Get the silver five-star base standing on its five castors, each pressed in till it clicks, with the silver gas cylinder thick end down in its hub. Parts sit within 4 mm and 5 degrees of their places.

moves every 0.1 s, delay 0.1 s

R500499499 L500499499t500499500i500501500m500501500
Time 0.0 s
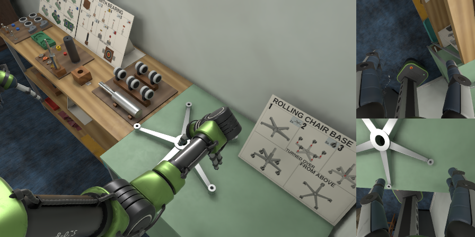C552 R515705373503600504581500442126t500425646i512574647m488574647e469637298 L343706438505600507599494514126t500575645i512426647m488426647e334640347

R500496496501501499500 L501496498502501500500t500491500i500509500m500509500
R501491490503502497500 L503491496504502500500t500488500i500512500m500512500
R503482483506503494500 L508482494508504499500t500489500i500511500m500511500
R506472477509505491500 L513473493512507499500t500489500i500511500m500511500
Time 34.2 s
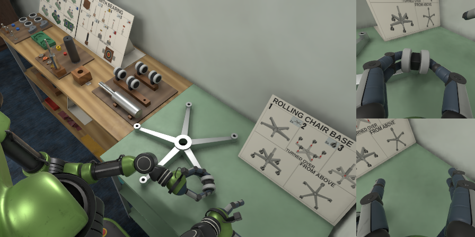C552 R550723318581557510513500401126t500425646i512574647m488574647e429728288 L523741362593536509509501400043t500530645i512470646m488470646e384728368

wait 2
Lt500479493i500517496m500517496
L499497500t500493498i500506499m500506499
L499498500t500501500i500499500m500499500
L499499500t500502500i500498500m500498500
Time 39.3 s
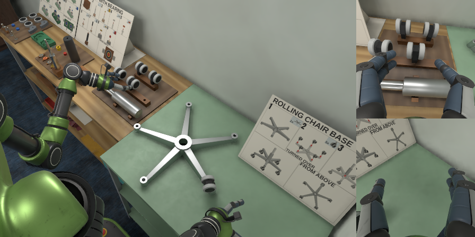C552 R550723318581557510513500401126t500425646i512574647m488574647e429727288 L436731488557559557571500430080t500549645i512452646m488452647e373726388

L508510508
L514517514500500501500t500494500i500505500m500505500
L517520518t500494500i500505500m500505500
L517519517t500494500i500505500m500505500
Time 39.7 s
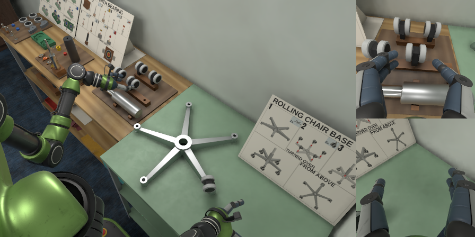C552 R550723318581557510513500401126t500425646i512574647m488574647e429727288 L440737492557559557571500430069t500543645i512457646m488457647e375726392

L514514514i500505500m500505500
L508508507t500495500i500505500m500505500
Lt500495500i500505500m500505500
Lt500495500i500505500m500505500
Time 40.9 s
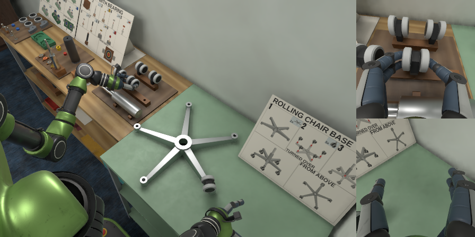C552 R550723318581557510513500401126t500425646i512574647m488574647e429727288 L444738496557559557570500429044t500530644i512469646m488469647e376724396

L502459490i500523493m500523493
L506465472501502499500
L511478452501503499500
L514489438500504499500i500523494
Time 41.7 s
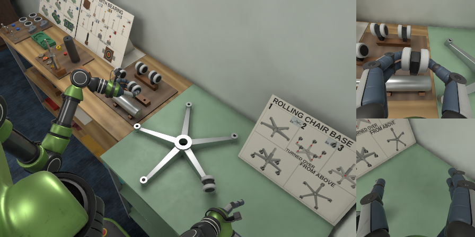C552 R550723318581557510513500401126t500425646i512574647m488574647e429727288 L451725464561558553566500425043t500529644i512469646m488469646e373729377

L515497433500505498500
L515497433500505499500
L515498433500505499500
L515499434500505499500
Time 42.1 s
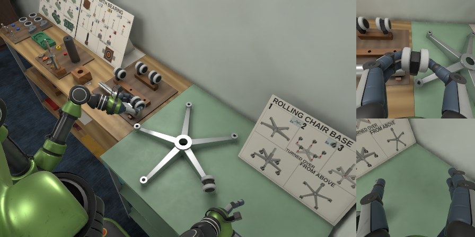C552 R550723318581557510513500401126t500425646i512574647m488574647e429727288 L457724440565557550562499421043t500529644i512469646m488469646e365729362

L515500434500505498500
L515501434501505498500
L514501434501505498500
L514502434500505499500
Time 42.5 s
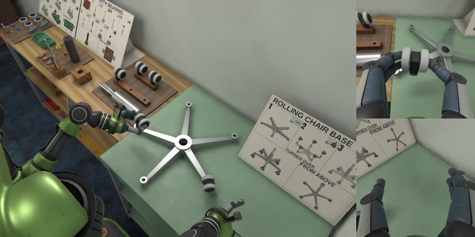C552 R550723318581557510513500401126t500425646i512574647m488574647e429727288 L462724417568556547557499418043t500529644i512469646m488469646e353727354

L515502434500505499500
L515503434500505499500
L515503434500505498500
L514504436500505498500
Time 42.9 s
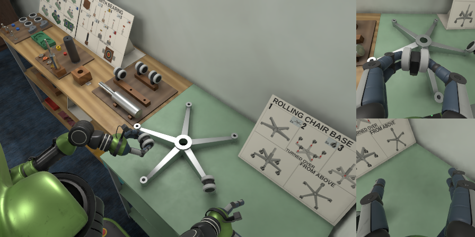C552 R550723318581557510513500401126t500425646i512574647m488574647e429727288 L467725393571555544553499415043t500529644i512469646m488469646e342725358

L513504442500505498500
L509510458
L505514476
L502512490
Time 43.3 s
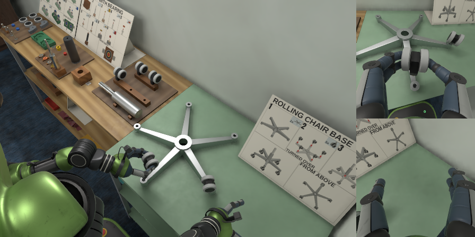C552 R550723318581557510513500401126t500425646i512574647m488574647e429727288 L471729377574554541550499413043t500529644i512469646m488469646e339725365

hold
L500501499500501500500
L499500500
hold
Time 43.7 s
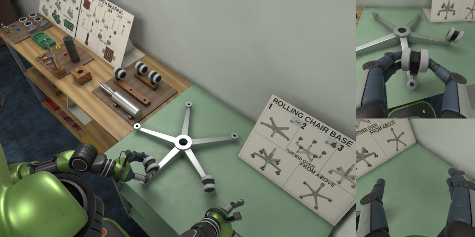C552 R550723318581557510513500401126t500425646i512574647m488574647e429727288 L471730376574554540549498413043t500529644i512469646m488469646e338724365

hold
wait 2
L495501497
L490503494
L486505492501500501500
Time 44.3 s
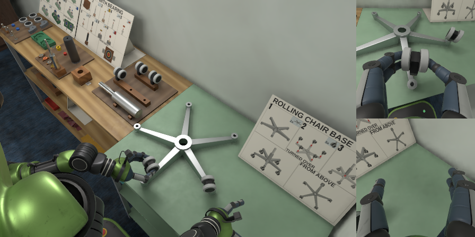C552 R550723318581557510513500401126t500425646i512574647m488574647e429727288 L470731376574554540549498413043t500529644i512469646m488469646e337724366

L486506492
L490507494501500501500
L495509497
L498511499
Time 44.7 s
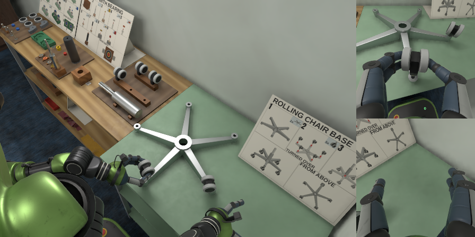C552 R550723318581557510513500401126t500425646i512574647m488574647e429727288 L466733373573554541549500413043t500529644i512469646m488469646e332722367

L500512499
L499514499
L499513500
L499509500
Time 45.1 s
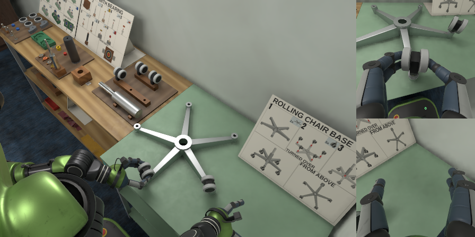C552 R550723318581557510513500401126t500425646i512574647m488574647e429727288 L466738373573555541549500413043t500529644i512469646m488469646e331722367

hold
hold
hold
L499505500
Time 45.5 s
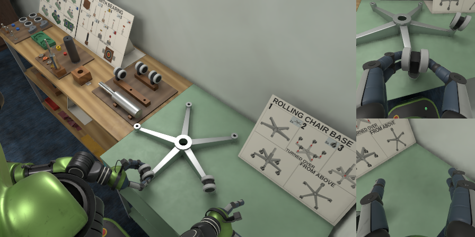C552 R550723318581557510513500401126t500425646i512574647m488574647e429727288 L466739373573554541549500413043t500529644i512469646m488469646e331722367

L499510500
L499514500
L499515500
L499515499
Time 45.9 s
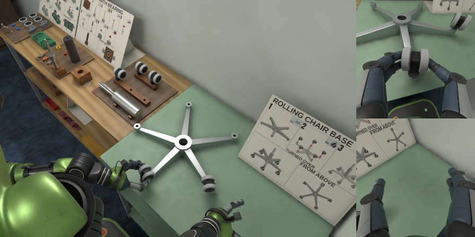C552 R549723318581557510513500401126t500425646i512574647m488574647e429727288 L466741373574553541549500413043t500529644i512469646m488469646e331721367

hold
L499508500
L499503500
L499498500
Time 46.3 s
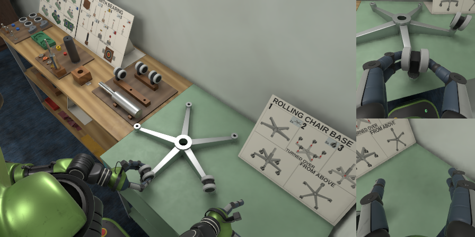C552 R549723318581557510513500401126t500425646i512574647m488574647e429727288 L466741373574553541549500413043t500529644i512469646m488469646e331722367

L499495500
L499495500
hold
hold
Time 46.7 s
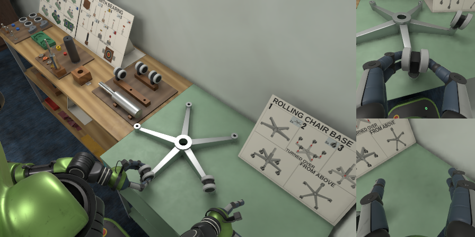C552 R550723318581557510513500401126t500425646i512574647m488574647e429728288 L466740373573555541549500413043t500529644i512469646m488469646e331722367

Lt500480494i500517496m500517496
L499497500t500493498i500506499m500506499
L499498500t500501500i500499500m500499500
L499499500t500502500i500498500m500498500
L500500499t500503500i500497500m500497500
L499500499t500503500i500496500m500496500
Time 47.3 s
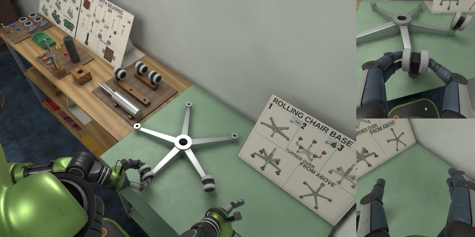C552 R550723318581557510513500401126t500425646i512574647m488574647e429727288 L466740373573554541549500413048t500532644i512467646m488467646e331722367

L498494499t500514500i500488500m500488500
L496485499t500516501i500486500m500486500
L493472502
L490464509500499500500
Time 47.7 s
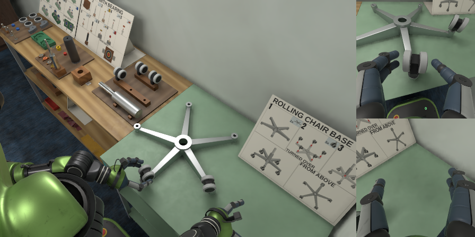C552 R550723318581557510513500401126t500425646i512574647m488574647e429727288 L465735373573554541549500413075t500547645i512455647m488454647e331722367

L487469527500498500500
L485482544500497500500
L484493557500496501500
L483497562500496500500
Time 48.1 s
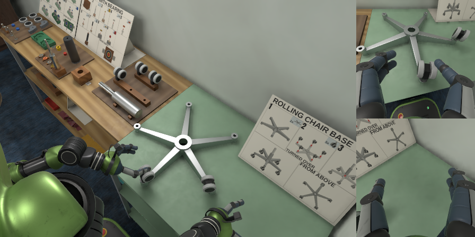C552 R550723318581557510513500401126t500425646i512574647m488574647e429727288 L460727386572555543551500414079t500549645i512453646m488452646e331721357

L483498563500496500500
L482499563500496500500
L481500562500496501500
L480500562500496501500
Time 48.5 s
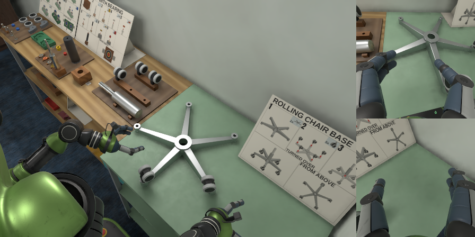C552 R550723318581557510513500401126t500425646i512574647m488574647e429727288 L455727409570555545555499416079t500549645i512452646m488452646e343724346

L478500562500496501500
L477500561500495501500
L475499560500495501500
L474499560500495501500
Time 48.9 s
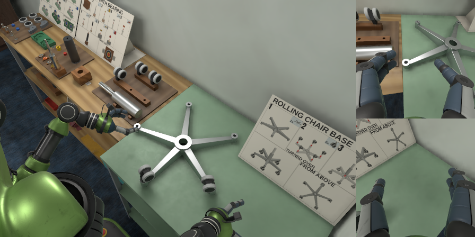C552 R550723318581557510513500401126t500425646i512574647m488574647e429727288 L447727431568556548558499419079t500549645i512452646m488452646e358727349

L473499559500495501500
L472500559500495501500
L472500559500495501500
L472499559500496501500
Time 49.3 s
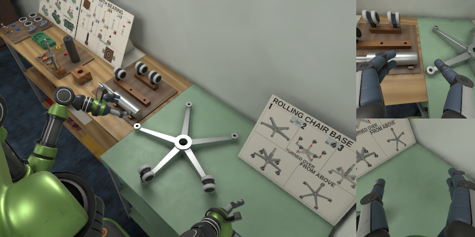C552 R550723318581557510513500401126t500425646i512574647m488574647e429727288 L438727453565556552563500422079t500549645i512452646m488452646e366729362

L472499558500496501500
L472499558500496501500
L473499558500495501500
L473498559500495501500
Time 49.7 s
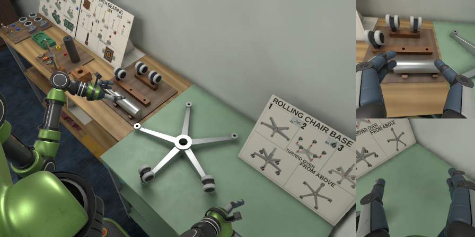C552 R550723318581557510513500401126t500425646i512574647m488574647e429727288 L428727474562557554566500425079t500549645i512452646m488452646e370728378

L473498558500495501500
L473499558500495501500
L477502555500496500500
L481506550500497500500
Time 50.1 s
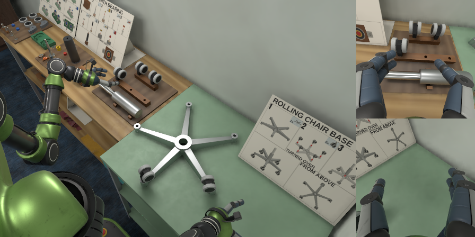C552 R550723318581557510513500401126t500425646i512574647m488574647e429727288 L420727495559557557570500428079t500549645i512452646m488452646e370725395

L490511535
L499514520500498501500
L503510508
hold
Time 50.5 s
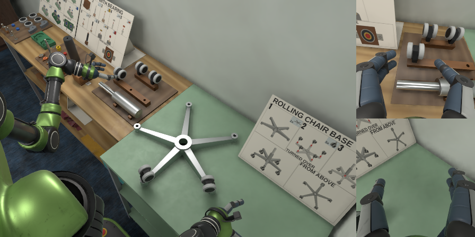C552 R550723318581557510513500401126t500425646i512574647m488574647e429727288 L418731505557558558571500430079t500549645i512452646m488452646e369722402

L501500499
hold
hold
L504504503t500496500i500504500m500505500
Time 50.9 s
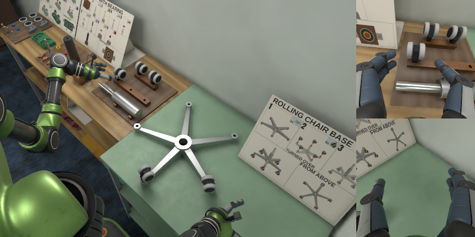C552 R550723318581557510513500401126t500425646i512574647m488574647e429727288 L418732505557558558571500430079t500549645i512452646m488452646e370722402

L508510508500501500500t500495500i500505500
L514516514t500495500i500505500m500505500
L518520518t500495500i500505500m500505500
L518518517t500495500i500505500m500505500
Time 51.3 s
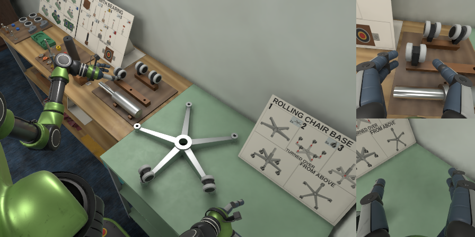C552 R550723318581557510513500401126t500425646i512574647m488574647e429727288 L422737510558558558571500429069t500544645i512457646m488457646e371721406

L514515513t500495500i500505500m500505500
L508507508t500495500i500505500m500505500
L503503503t500495500i500505500m500505500
Lt500495500i500505500m500505500
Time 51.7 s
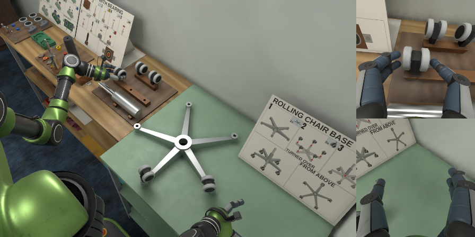C552 R550723318581557510513500401126t500425646i512574647m488574647e429727288 L426741514558558558571500429058t500538645i512463646m488463646e372719409

Lt500495500i500505500m500505500
Lt500495500i500505500m500505500
Lt500495500i500505500m500505500
Lt500495500i500505500m500505500
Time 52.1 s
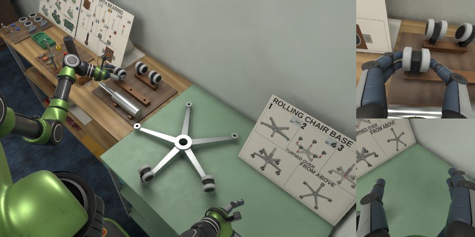C552 R550723318581557510513500401126t500425646i512574647m488574647e429727288 L426741514558558558571500429047t500532646i512468647m488468646e372719409

L500496499t500501500i500501500m500500501
L500489499t500492498i500506499m500505499
L500479498t500481495i500514497m500514497
L501467497t500471490i500521494m500522494
L504461491501501499500t500473490i500522494m500522494
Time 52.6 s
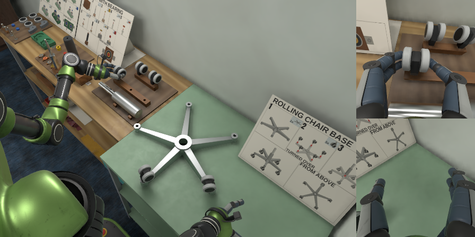C552 R550723318581557510513500401126t500425646i512574647m488574647e429727288 L426737513558558558571500429044t500530645i512469647m488469647e372719409

L512466475501503499500t500473490i500524493m500524493
L519477458500505499500
L525487447500506499500
L527491443501507498500
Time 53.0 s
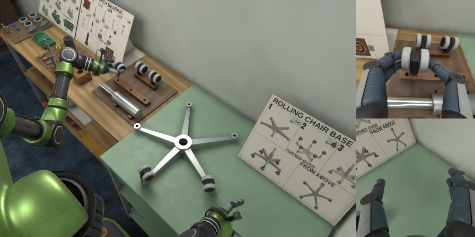C552 R550723318581557510513500401126t500425646i512574647m488574647e429727288 L431726504560557556568500427043t500529645i512469647m488469647e374722403

L528494442501507498500
L528495442500507498500
L527497442500507498500
L527499442500507498500
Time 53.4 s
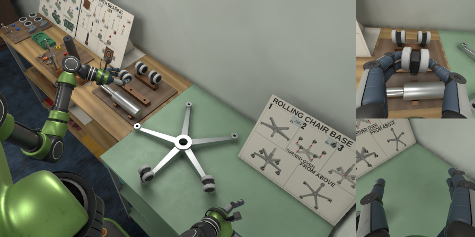C552 R550723318581557510513500401126t500425646i512574647m488574647e429727288 L441724483565556551562499422043t500529645i512469647m488469647e374726389

L527500442501507498500
L528501442500507498500
L528503442500507498500
L527504443500506498500
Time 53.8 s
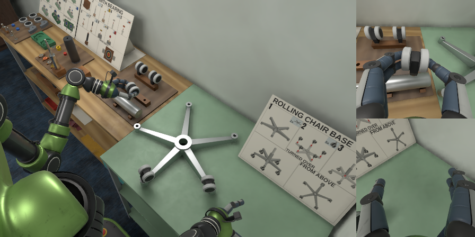C552 R550723318581557510513500401126t500425646i512574647m488574647e429727288 L450725463570554546556498417043t500529645i512469647m488469647e372729376

L525505445501506498500
L522506452501506498500
L514511468
L507513484
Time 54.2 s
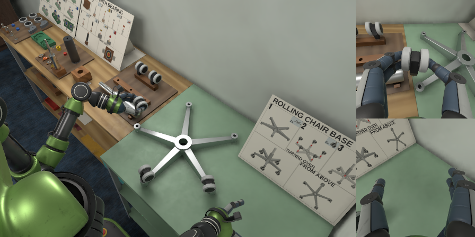C552 R550723318581557510513500401126t500425646i512574647m488574647e429727288 L459727444574552542550498413043t500529645i512469647m488469647e368729366

L502511495
hold
hold
hold
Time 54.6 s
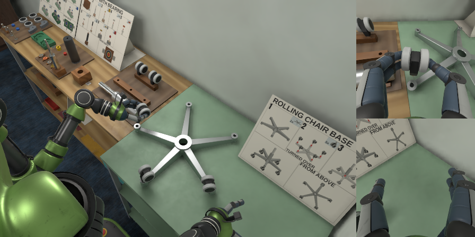C552 R550723318581557510513500401126t500425646i512574647m488574647e429727288 L461730442575552541549498413043t500529645i512469647m488469647e367729365

L494502496500500501500
L489504493
L486507491501500502500
L487507491502500502500
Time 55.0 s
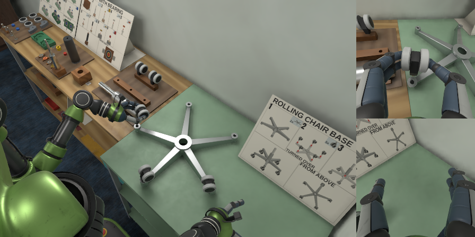C552 R550723318581557510513500401126t500425646i512574647m488574647e429727288 L458732440574553541549499413043t500529645i512469647m488469647e365729362

L491508493
L495508497
L498510499
L499512500
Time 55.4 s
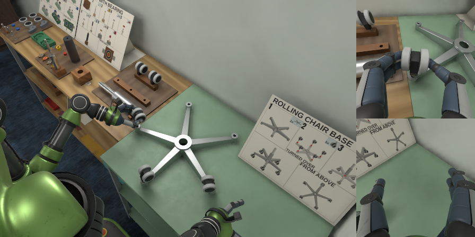C552 R550723318581557510513500401126t500425646i512574647m488574647e429727288 L455735438574553542549501413043t500529645i512469647m488469647e364729359

L499514499
L499513499
L499509499
hold
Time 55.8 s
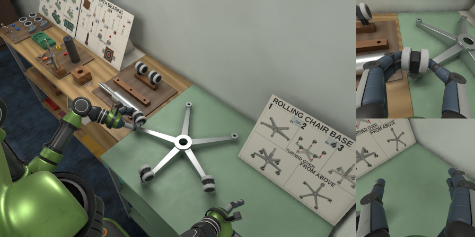C552 R550723318581557510513500401126t500425646i512574647m488574647e429727288 L455740438574553541549500413043t500529645i512469647m488469647e363729358

hold
hold
L499504499
L499510499
L499513499
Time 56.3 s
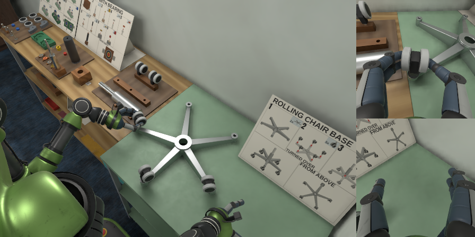C552 R550723318581557510513500401126t500425646i512574647m488574647e429727288 L455741438574553542549501413043t500529644i512469647m488469647e363729358

L499516499t500475492
L499516499t500473490i500523493m500523493
L499514499
L499509499
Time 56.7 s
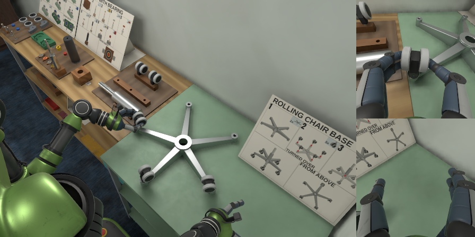C552 R549723317581557511513500401126t500425646i512574647m488574647e429727288 L456741438575551543549501413043t500529644i512469646m488469646e363728357

L499504499
L499499499
L499496499
L499495500
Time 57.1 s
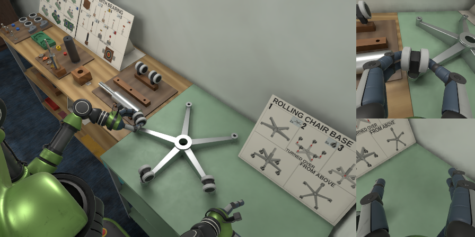C552 R550723318581557510513500401126t500425646i512574647m488574647e429728288 L455741438574553542549501413043t500528644i512469646m488469646e363729358

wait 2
L499497499t500480494i500518496m500518496
Lt500493498i500506499m500506499
L499498499t500501500i500499500m500499500
L499499499t500502500i500498500m500498500
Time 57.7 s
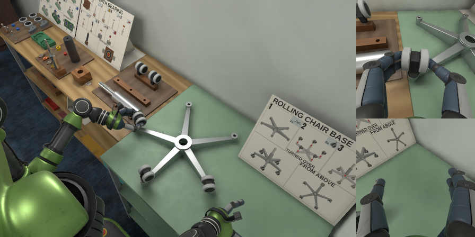C552 R550723318581557510513500401126t500425646i512574647m488574647e429727288 L455741438574554542549501413045t500530645i512468647m488468647e363729358

L499500499t500503500i500497500m500497500
L498500499t500503500i500496500m500496500
L495495497t500514501i500488500m500488500
L490487495t500516501i500486500m500486500
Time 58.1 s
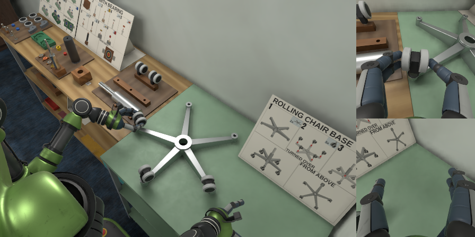C552 R550723318581557510513500401126t500425646i512574647m488574647e429727288 L455740438574553542549501413055t500535645i512463647m488463647e363729358

L484475496500499500500m500489500
L481467503500498500500t500507500
L489470523500496500500t500503500
L500479545499493501500
